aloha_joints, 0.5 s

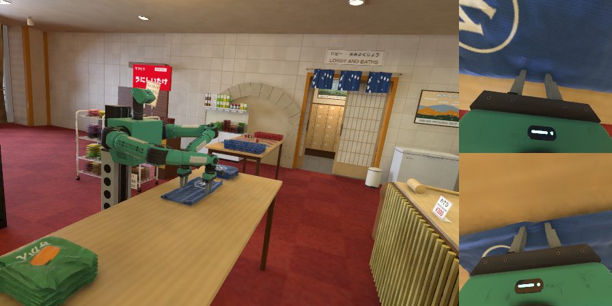R joints 86 14 -97 81 -93 82 67, 629 -1 17, 0 0 -100, -1 -100 0, 40. L joints 98 16 -111 113 90 -70 95, 448 -3 17, 0 0 -100, -2 -100 0, 41. Torso joints 548. Base. Camera 1246 -1415 593, -33 92 -20, 93 35 10
[1.713, 0.283, -1.942, 1.974, 1.563, -1.214, 1.650, 0.37, 1.506, 0.248, -1.687, 1.406, -1.617, 1.429, 1.171, 0.37, 0.548, 0.000, 0.000, 0.000]

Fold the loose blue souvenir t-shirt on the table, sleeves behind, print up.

[1.709, 0.277, -1.947, 1.967, 1.561, -1.218, 1.650, 0.31, 1.504, 0.247, -1.688, 1.404, -1.617, 1.428, 1.169, 0.31, 0.547, 0.000, 0.000, 0.000]
